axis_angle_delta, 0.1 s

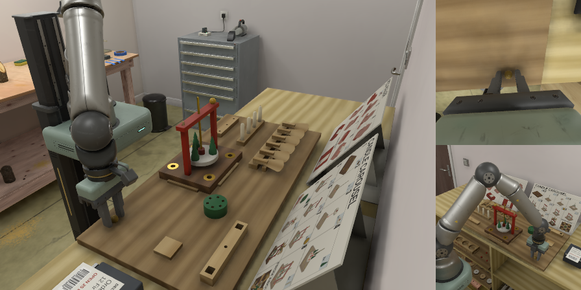R 410 -298 878, 0 3 -100, 0 -100 -3, 29. Base. Camera 903 -687 1381, -42 77 -48, 88 48 -1

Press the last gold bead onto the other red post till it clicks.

position: 0.0 0.0 0.0; gripper: 0.0
base: 0.0 0.0 0.0
